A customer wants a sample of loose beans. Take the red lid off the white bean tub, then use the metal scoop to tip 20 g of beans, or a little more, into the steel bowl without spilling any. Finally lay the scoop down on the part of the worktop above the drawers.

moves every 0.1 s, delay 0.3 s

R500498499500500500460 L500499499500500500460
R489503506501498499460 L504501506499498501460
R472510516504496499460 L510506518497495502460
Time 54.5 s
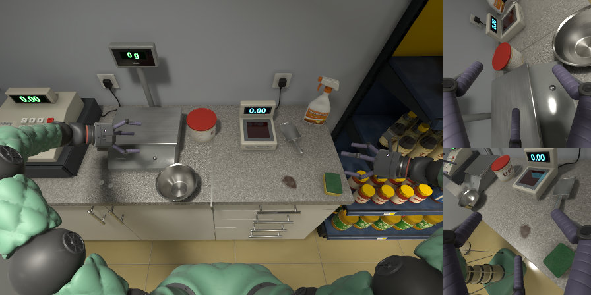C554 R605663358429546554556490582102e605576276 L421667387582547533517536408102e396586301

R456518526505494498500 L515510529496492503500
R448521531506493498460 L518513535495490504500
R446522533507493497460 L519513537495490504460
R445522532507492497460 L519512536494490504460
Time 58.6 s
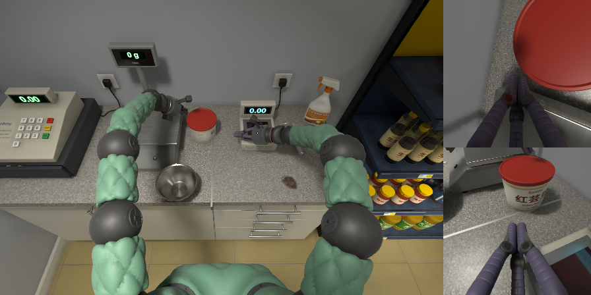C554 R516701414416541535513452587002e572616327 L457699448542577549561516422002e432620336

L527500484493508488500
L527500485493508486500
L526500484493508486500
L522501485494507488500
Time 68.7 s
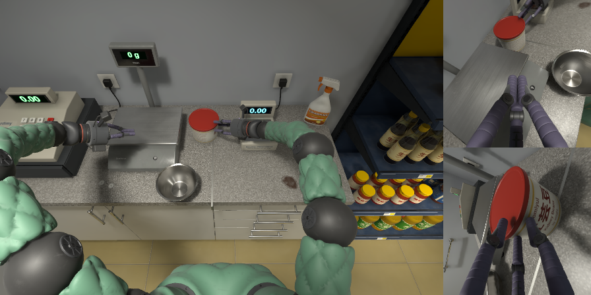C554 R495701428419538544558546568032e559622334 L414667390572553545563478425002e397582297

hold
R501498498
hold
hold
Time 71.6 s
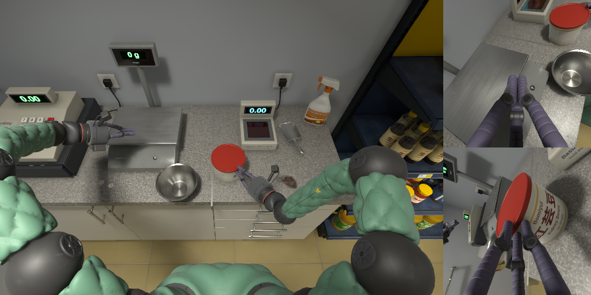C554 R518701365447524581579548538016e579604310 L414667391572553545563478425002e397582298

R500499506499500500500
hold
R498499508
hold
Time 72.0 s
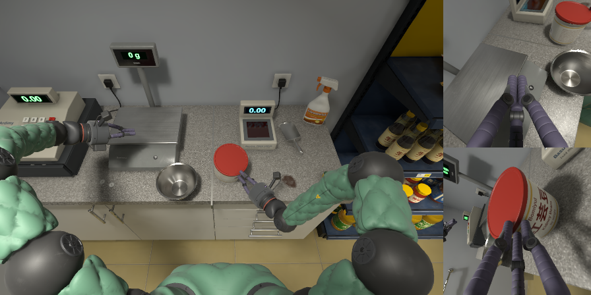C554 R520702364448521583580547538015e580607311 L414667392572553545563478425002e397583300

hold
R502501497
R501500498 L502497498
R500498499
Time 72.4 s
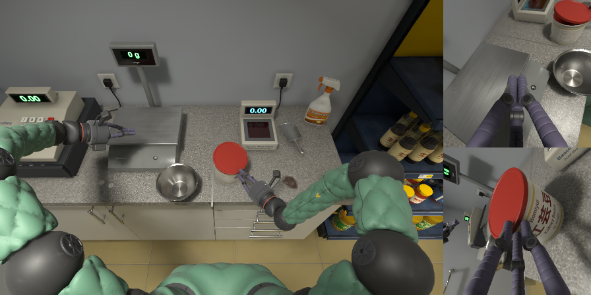C554 R520701364447521582579547539015e580606309 L414667391572553545563478425002e397583298

hold
hold
R500499499 L501498498
hold
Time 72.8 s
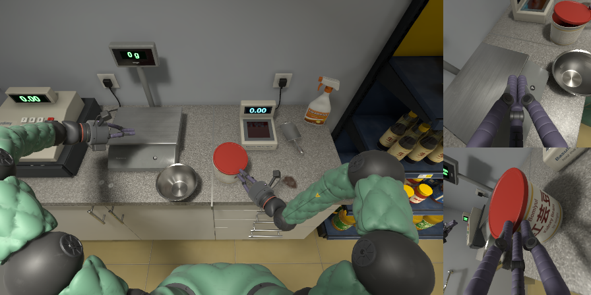C554 R519701364448522583580547538015e580605309 L414667390572553545563478425002e397582297

hold
hold
R500498500
R499497502
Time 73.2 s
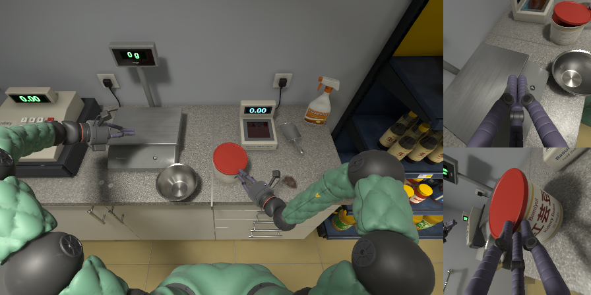C554 R519701364448522582580547538015e580605309 L414667390572553545563478425002e397582297

R498497505500499500500
R497498508
R497499512500498500500
R496498516
R495498520500498500500
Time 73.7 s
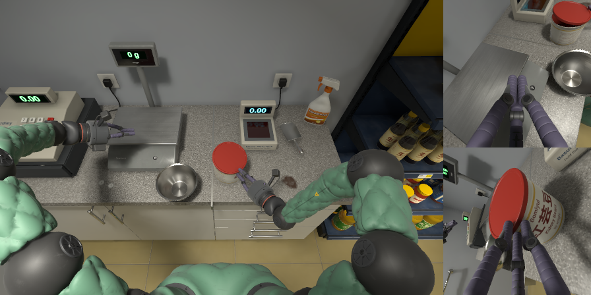C554 R518701365447522582580547539015e579605309 L414667390572553545563478425002e397582297

R492499523500497500500
R491499526500497500500
R491498528500497500500
R493498521500498500500
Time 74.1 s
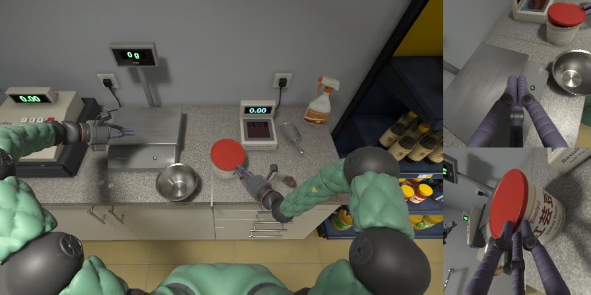C554 R517701371445522581579547540015e577605311 L414667390572553545563478425002e397582297

R496498512
hold
R500499500
hold
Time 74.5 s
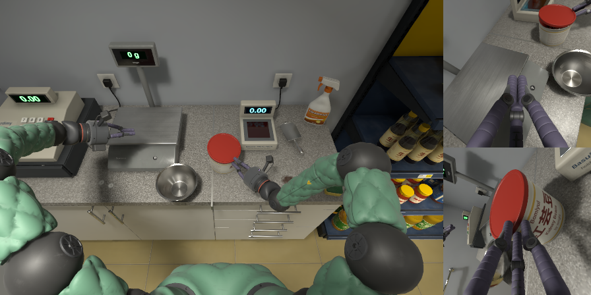C554 R514701378443522579577547543015e575605314 L414667390572553545563478425002e397582297

hold
hold
hold
R500500499
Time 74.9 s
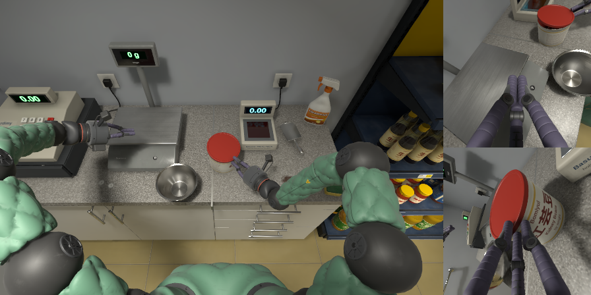C554 R514701379443522579577547543015e574605314 L414667390572553545563478425002e397582297

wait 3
R498499507500499500500
R495499515500498500500
R491499525500497500500
R488499532500496500500
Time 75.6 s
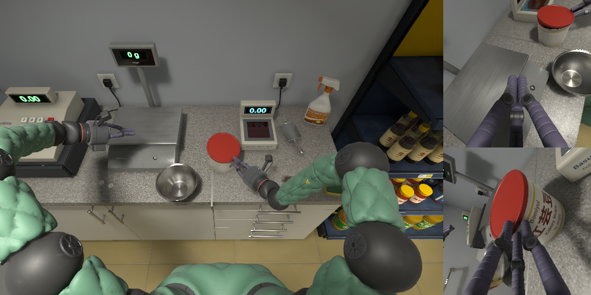C554 R514701379443522579577547543015e574605314 L414667390572553545563478425002e397582297

R485500537500495500500
R484500540500495500500
R482499542500495500500
R482499543499495500500
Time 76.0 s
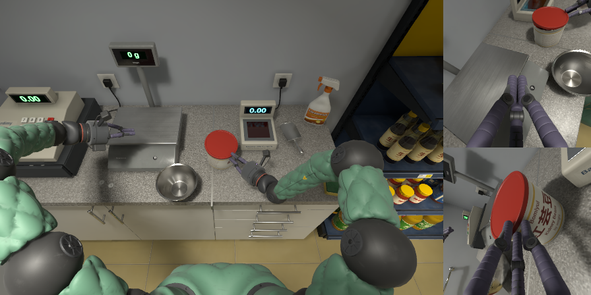C554 R511701387440522577576547546015e571607318 L414667390572553545563478425002e397582297

R481499542499495500500
R481500542499495500500
R481500540499495500500
R482500539499495499500
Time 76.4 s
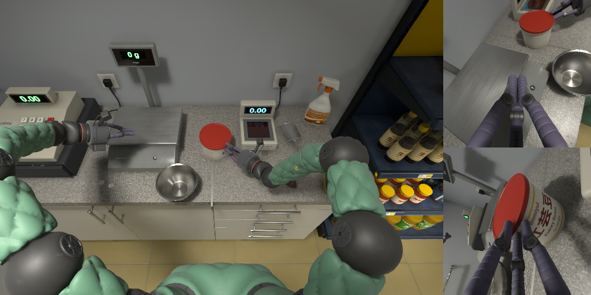C554 R505701401435521573572547551015e567611323 L414667390572553545563478425002e397582297

R483500535499496499500
R484499531500496500500
R488500524500497500500
R491500518
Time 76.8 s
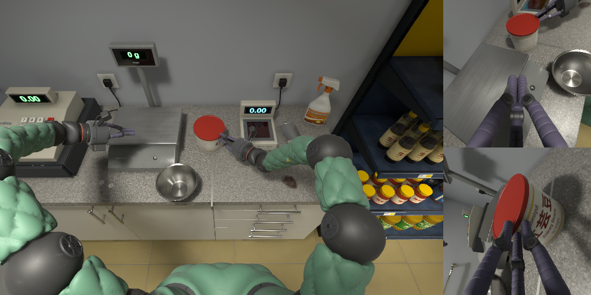C554 R499701414431522569569547555015e562615328 L414667390572553545563478425002e397582297

R494500511499499500500
R496499507
R498497503
R500493500
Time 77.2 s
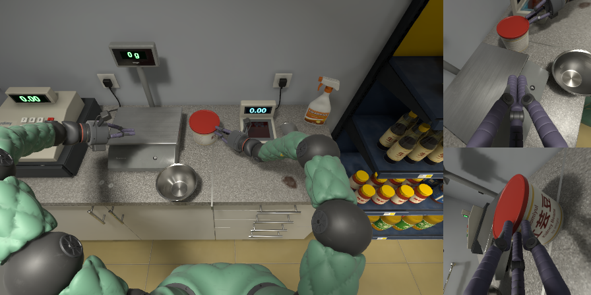C554 R495701422429522567568546557015e559619331 L414667390572553545563478425002e397582297

R502486498
R503478497
R505470496
R506467494
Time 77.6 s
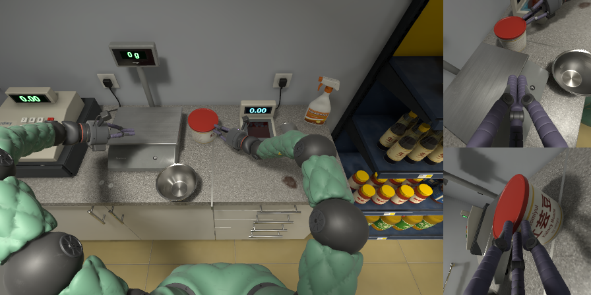C554 R494700423429522566568546557015e558618331 L414667390572553545563478425002e397582297

R505474495
R502484496
R501492499
hold
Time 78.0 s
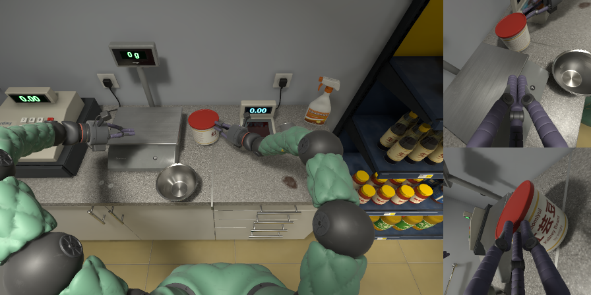C554 R495693422429523566568546557014e559612329 L414667390572553545563478425002e397582296

hold
hold
hold
hold
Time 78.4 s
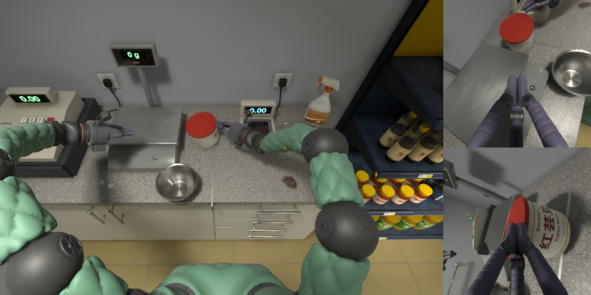C554 R496690422428522566567547557002e560609328 L414667390572553545563478425002e397582297

hold
hold
hold
R509503491498500498530
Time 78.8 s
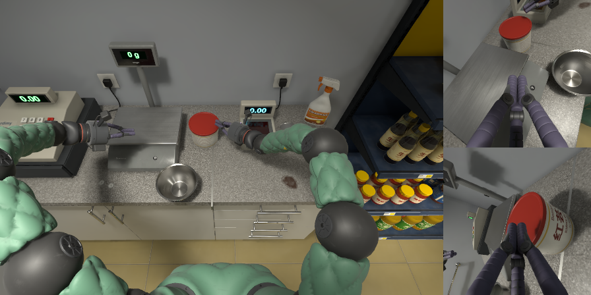C554 R496690422428522566567547557002e560610328 L414667390572553545563478425002e397582297

R515508484496500497500
R513515480495500496500
R505520482495500496500
R495523486495500496500
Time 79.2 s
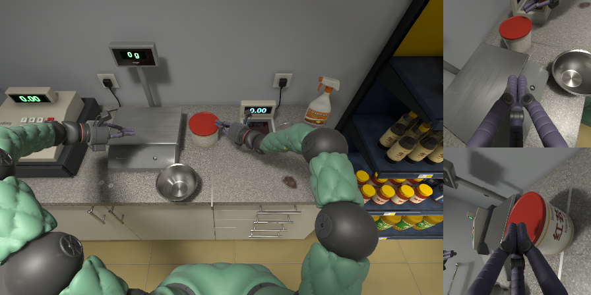C554 R497691421429524566568547557002e561609327 L414667390572553545563478425002e397582297

R489521491495500496500
R486515496496501497500
R486509502498502498500
R486503505499504500500
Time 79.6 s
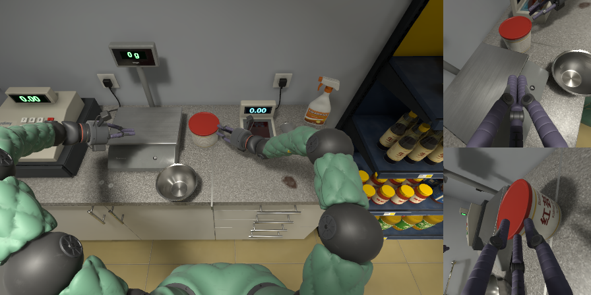C554 R498697416430530564570547554032e561609327 L414667390572553545563478425002e397582297

R486500505500506500500
R486498504500509500500
R486498502500511500500
R485498502500512500500
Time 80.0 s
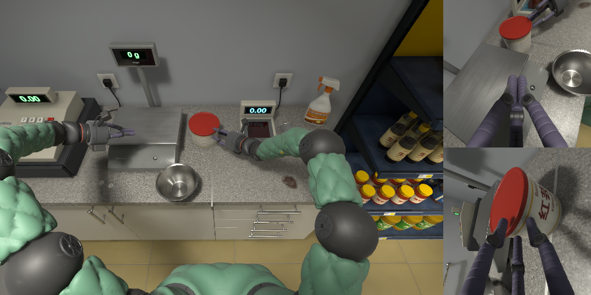C554 R493701416432534565572547551032e557611328 L414667390572553545563478425002e397582297

R485499502500513500500
R485499502500513500500
R486499501500512500500
R491499499500509500500
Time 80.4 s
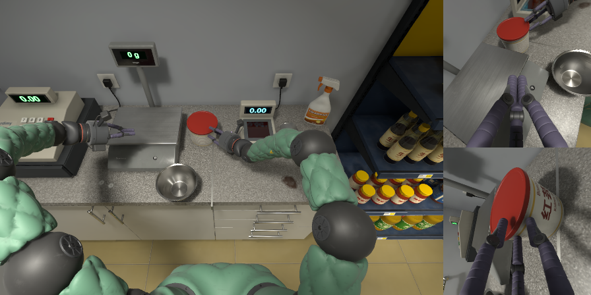C554 R488701418440534573577547542032e550610327 L414667390572553545563478425002e397582297

R497498497
R501498496
hold
hold
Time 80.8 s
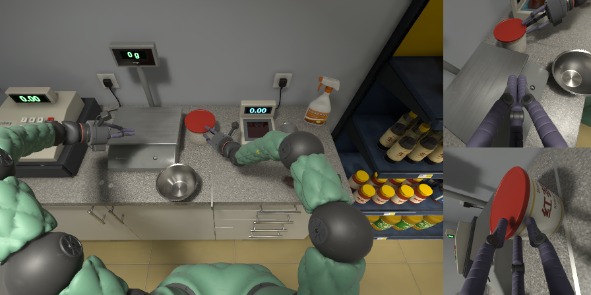C554 R484701418449534579582547532032e545610326 L414667390572553545563478425002e397582297

hold
hold
R501498499500500500468
R501497499
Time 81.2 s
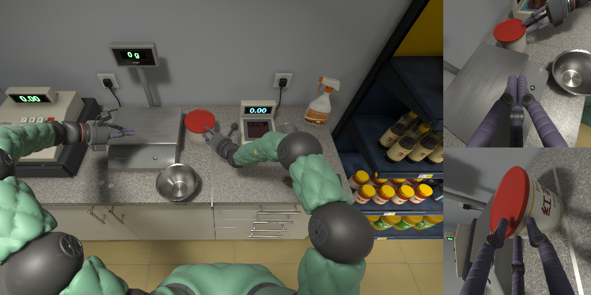C554 R484701417450534580582547531032e545610325 L414667390572553545563478425002e397582297

hold
hold
hold
hold
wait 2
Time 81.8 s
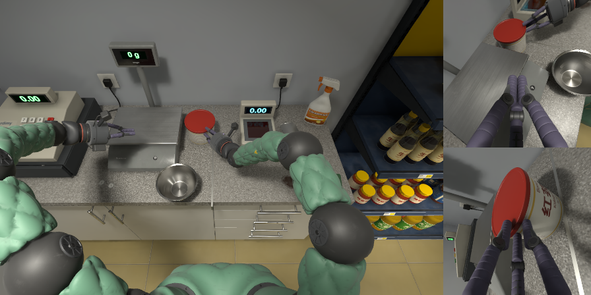C554 R484700418450534580582547531019e545610325 L414667390572553545563478425002e397582297

R501499498500500500500
hold
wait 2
R502497497
R503494495
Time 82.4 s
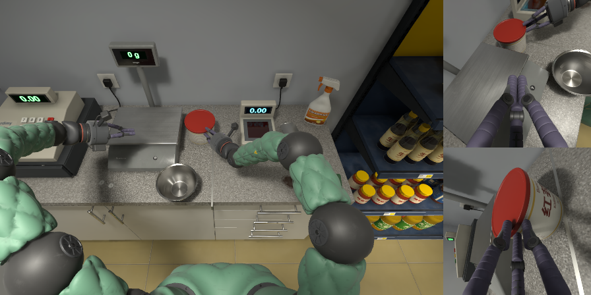C554 R484700418451533580582547531018e545610325 L414667390572553545563478425002e397582297

R503492494
R504489495
R503485496502499501500
R503480497503497502500
R502471496505495503500
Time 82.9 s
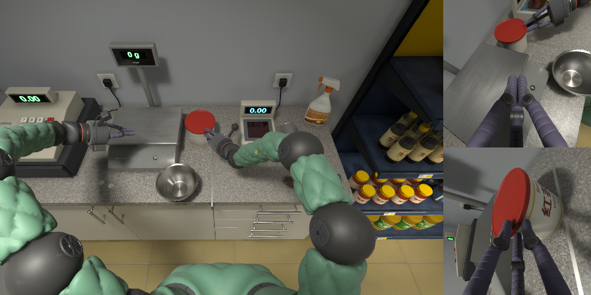C554 R485700416451534580583547531018e546608324 L414667390572553545563478425002e397582297

R503463496506494504500
R503458495507493505500
R503457495508493506500
R502466497
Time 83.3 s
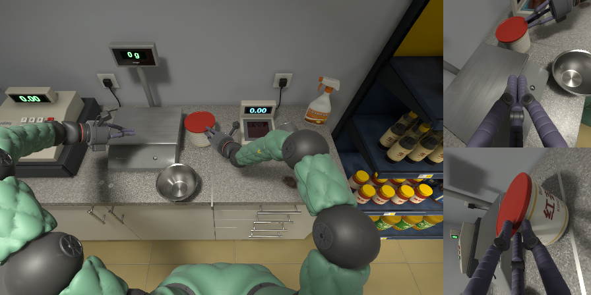C554 R485694415447531579581548535016e548604323 L414667390572553545563478425002e397582297

R501480497504497503500
hold
R501495499
hold
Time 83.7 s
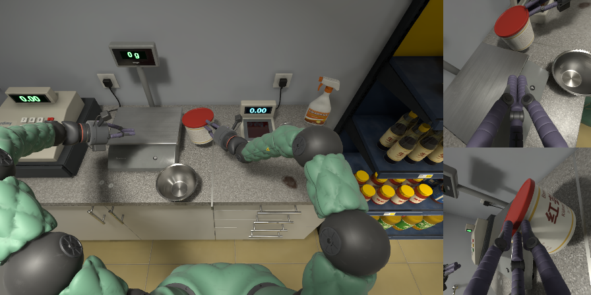C554 R486682414441523577576549543016e551599321 L414667390572553545563478425002e397582297

hold
hold
hold
R502497499502500501500
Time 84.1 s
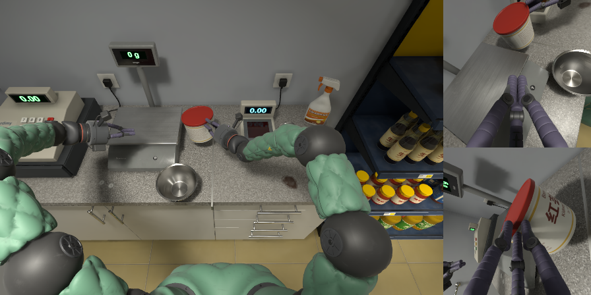C554 R486681414440523577575549544016e551599320 L414667390572553545563478425002e397582297

R502496499
hold
hold
hold
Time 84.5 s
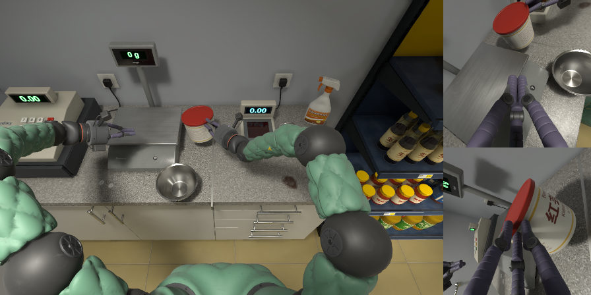C554 R486681414440522577575549545016e551599321 L414667390572553545563478425002e397582297

hold
R501502500501501502500
R502508501502503502500
R502516503504504503500
R503522505505505504500
R503526506506506505500
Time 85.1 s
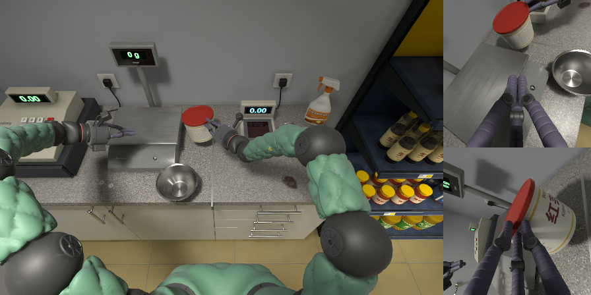C554 R486682414440521577575549544016e551600321 L414667390572553545563478425002e397582297

R504528505506507505500
R504526504507507505500
R504522503507506506500
R504519501508505506500
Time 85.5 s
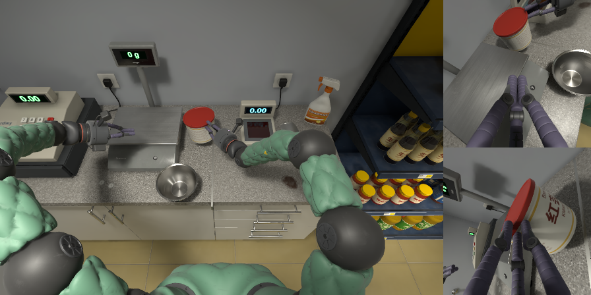C554 R487688416444516581576549543016e550607324 L414667390572553545563478425002e397582297

R504515500508504506500
R504511499507503505500
R504508498506503504500
R503505497
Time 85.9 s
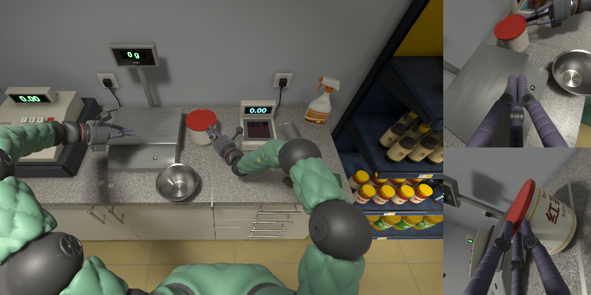C554 R488698418450506586576550541016e547621327 L414667390572553545563478425002e397582297

R501504498
hold
hold
R501500499
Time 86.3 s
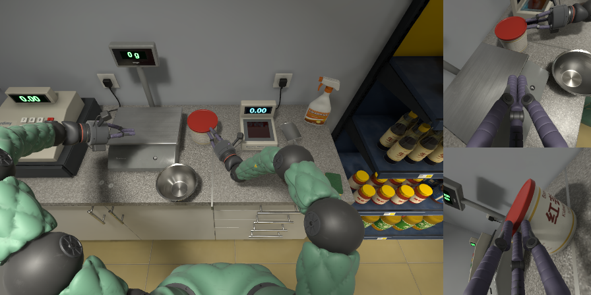C554 R488701417452498588575551542016e546627328 L414667390572553545563478425002e397582297

hold
hold
R501500499499500499510
R501499499499500499505
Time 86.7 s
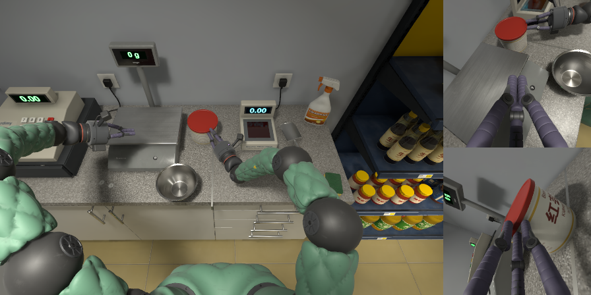C554 R488701418452498588575550542015e546628328 L414667390572553545563478425002e397582297

hold
R501499499
R501498499499500500500
hold
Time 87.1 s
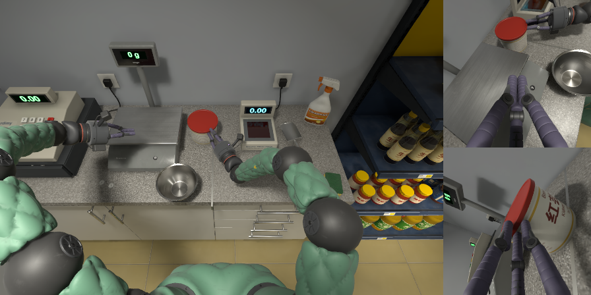C554 R488702418452498588575550542022e546627328 L414667390572553545563478425002e397582297

hold
hold
hold
hold
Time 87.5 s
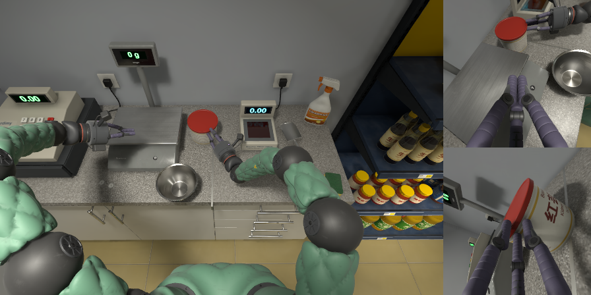C554 R488701418452499588576550542021e546627328 L414667390572553545563478425002e397582297

R502497497
hold
hold
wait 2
R501498499500500500480
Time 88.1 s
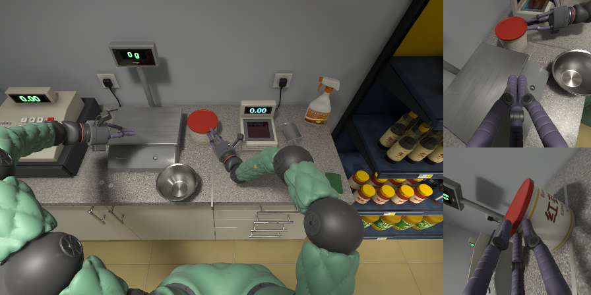C554 R489701417452499588576551542021e546627328 L414667390572553545563478425002e397582297

hold
hold
hold
hold
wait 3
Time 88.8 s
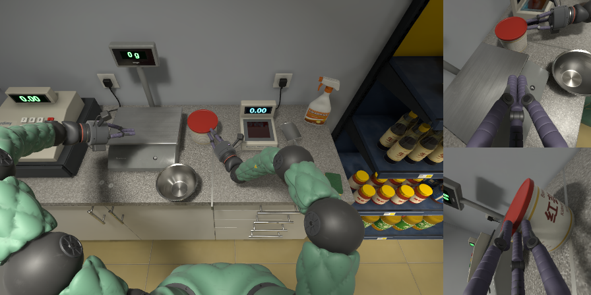C554 R489701417452499588576550542016e546626328 L414667390572553545563478425002e397582297

R501499499502500501500
R501500499503500502500
R501500498505500503500
R501500498506500504500
R501500497506500504500
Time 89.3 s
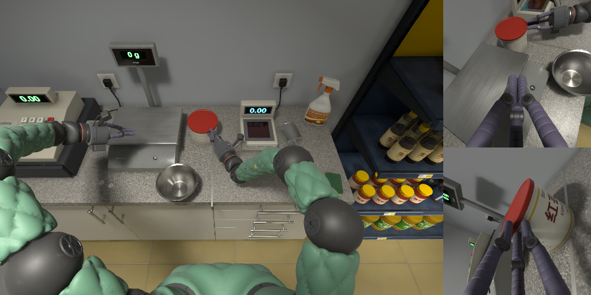C554 R489701417452499588576550542016e546627328 L414667390572553545563478425002e397582297

R502500497506500503500
hold
hold
hold
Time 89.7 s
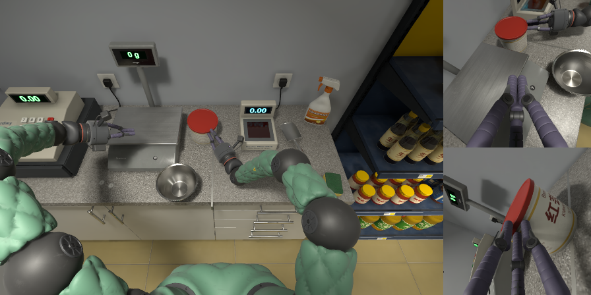C554 R489702417453491588573550545016e545632328 L414667390572553545563478425002e397582297

hold
R501492498
R502485497500499500500
R503477494498499499500
R505472491496498498500
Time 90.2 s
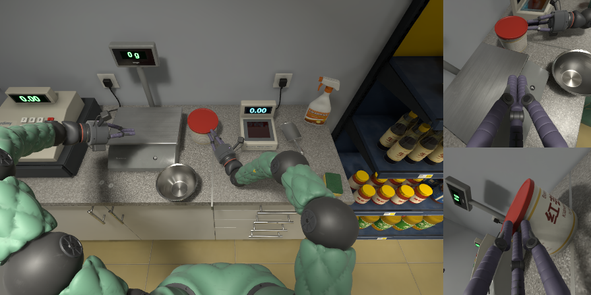C554 R489702417453489587573550546016e545633328 L414667390572553545563478425002e397582297

R507468488495497497500
R507468488494497496500
R506476491
R503486494
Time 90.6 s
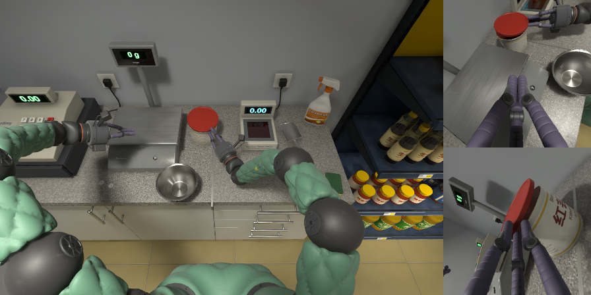C554 R490695415451492587573550546016e548623326 L414667390572553545563478425002e397582297

hold
hold
hold
hold
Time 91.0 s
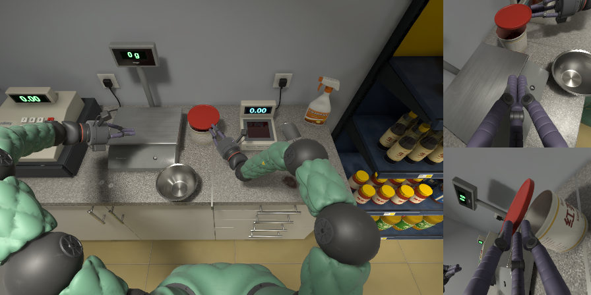C554 R491689412449497586574550545016e550615324 L414667390572553545563478425002e397582297

R508497486499499499500
R514497471498499499500
R520500455497499498500
R522502444497499498500
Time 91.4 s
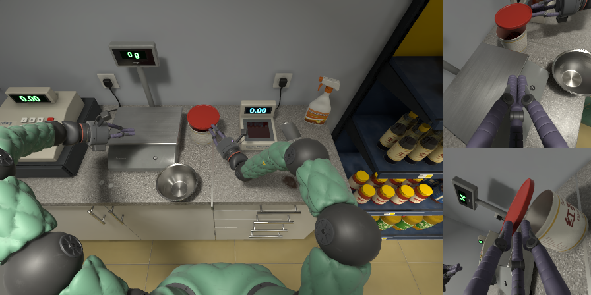C554 R491688412449497586574550545016e550615324 L414667390572553545563478425002e397582297

R523506437496499497500
R523508434496499497500
R523510434496499497500e525491486
R522513435496499498500
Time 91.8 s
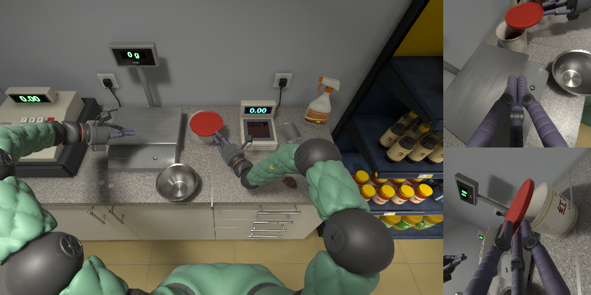C554 R497689398448502586575550544016e557608319 L414667390572553545562478425002e397582297

R521520441495500498500
R519529447495500498500
R516536456496500497500
R513541464496499497500
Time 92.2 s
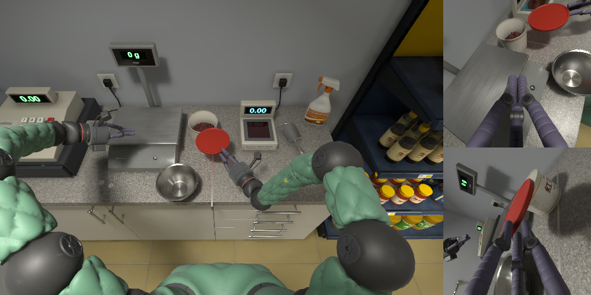C554 R504693377448508585576549542016e565607314 L414667390572553545563478425002e397582297

R511543471496500498500
R510542477496500498500
R507538484496500498500
R504533490496500498500
